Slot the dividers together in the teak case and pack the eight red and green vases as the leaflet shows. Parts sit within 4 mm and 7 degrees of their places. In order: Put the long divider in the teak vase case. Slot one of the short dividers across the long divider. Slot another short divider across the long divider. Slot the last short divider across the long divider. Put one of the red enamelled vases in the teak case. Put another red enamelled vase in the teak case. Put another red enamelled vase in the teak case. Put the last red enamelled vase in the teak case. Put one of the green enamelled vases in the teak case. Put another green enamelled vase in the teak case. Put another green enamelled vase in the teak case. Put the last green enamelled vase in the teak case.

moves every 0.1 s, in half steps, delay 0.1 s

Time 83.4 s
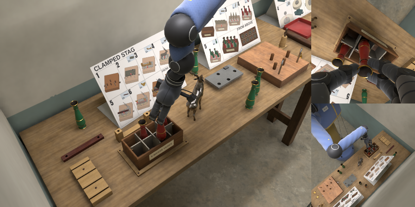C544 R491689423473596511460499409014t500481676i515518677m485518677e573561492

R502534499
R502516499
hold
hold
hold
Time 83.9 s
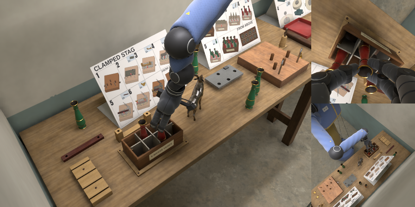C544 R492697423473596511460499409014t500481676i515518677m485518677e573568492

R501500494
R501502494499500498500e502504503
R502504496e502502503
R500504497e501502502
R500504497
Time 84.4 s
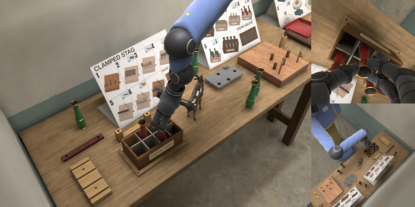C544 R492698423474596510460499409014t500481676i515518677m485518677e573568492

R500500497t500505498i500497499m500496499
R500498497t500502500i500499500m500499500
Rt500499500i500501500m500501500
Rt500498500i500502500m500502500
Rt500497500i500503500m500503500
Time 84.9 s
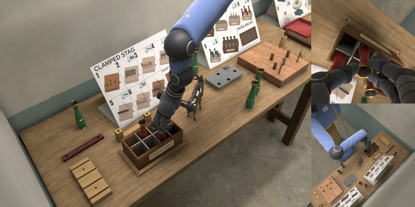C544 R492699423474596510460499409017t500480676i515519677m485519678e573569492

Rt500496500i500504500m500504500
R500498497t500493500i500507500m500507500
hold
Ri500504501
Rt500498501i500502501
hold
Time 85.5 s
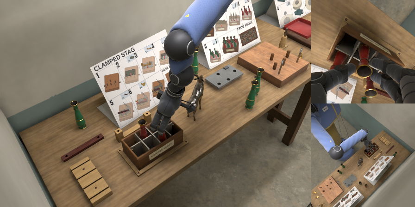C544 R492699423474596510460499409033t500472676i515527678m485527678e573569492

R500496497m500501500
hold
R500496497
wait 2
R504480495
R506462495
R509444496
R511436502t500498500i500502500m500502501
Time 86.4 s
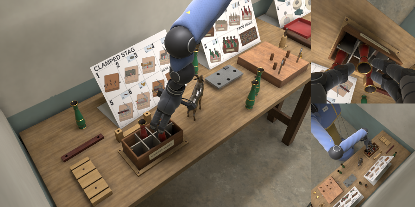C544 R492695423474596510460499409033t500471677i515527678m485527678e573566492

R509424518500498500500e532450519
R510418540500496500500m500502500e552442529
R512420569501494502500e575446539
R516430591501494502500e596462548
R521444604500494503500e610474550
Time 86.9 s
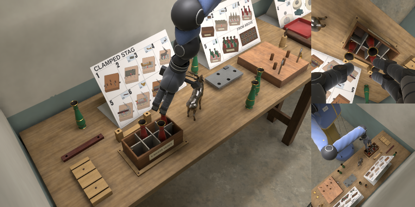C544 R495676431472596510462499407037t500469677i515529678m485529678e584553498

R526456611500494503500e611480544
R530466613502494503500
R533472610502494503500
R536476611502492503500e614502532
R540482610502492503500e609502525
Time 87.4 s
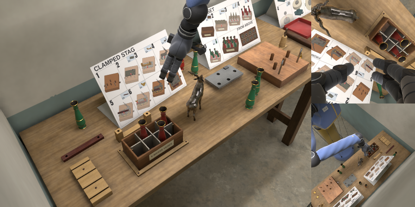C544 R502666461469595509468498405037t500469677i515529678m485530678e613548510

R541488612501494504500e611508521
R541490614501494504500e605514516
R541494614504494505500e597518512
R538498614504494505500e586516508
R535506614502494503500e574518505
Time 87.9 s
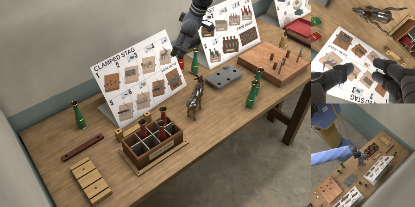C544 R512663492465593507474498403037t500469677i515529678m485530678e641549515

R533510613502494503500e567518502
R528514614504494505500e548518501
R521520614504494505500e538520501
R515530614504494505500e518522501
R509542611502494503500e501524502
